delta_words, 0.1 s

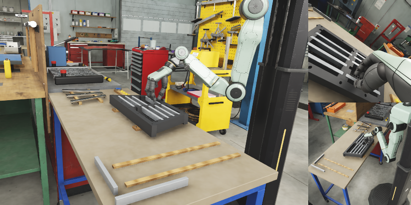R 28 317 1206, -5 100 -4, -92 -6 -40, 12, tips 19 40 149, 31 70 150, 9 72 150, -13 52 67. Base. Camera 398, 1 28 96, 100 -5 0

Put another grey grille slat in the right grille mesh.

R up 10 open 13t501494500i500508500m500505500r500497507
